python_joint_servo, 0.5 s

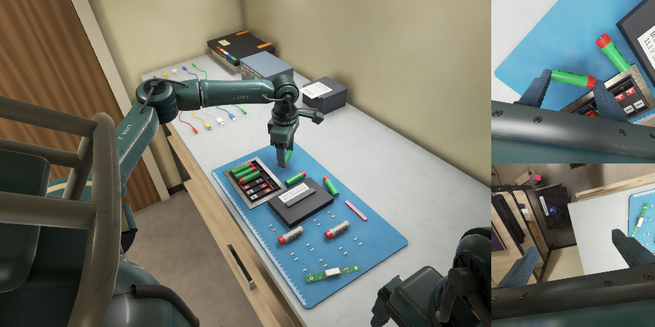R joints 137 50 -106 112 -55 98 -120, 362 -205 239, 0 0 -100, 0 100 0, 110. L joints 104 46 -112 71 -76 83 -31, 557 343 49, 0 -1 -100, -80 -60 1, 64. Torso joints 317. Base. Camera 190 -206 634, 29 68 -68, 87 -48 -10
right.servo_j([2.385, 0.870, -1.856, 1.953, -0.967, 1.712, -2.090])
right.gripper.move(0.110)
left.servo_j([1.819, 0.799, -1.951, 1.232, -1.332, 1.444, -0.538])
left.gripper.move(0.064)
torso.move(0.317)
base.move(0.000, 0.000, 0.000)

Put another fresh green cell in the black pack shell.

left.servo_j([1.903, 0.912, -1.925, 1.447, -1.339, 1.547, -0.680])
left.gripper.move(0.054)
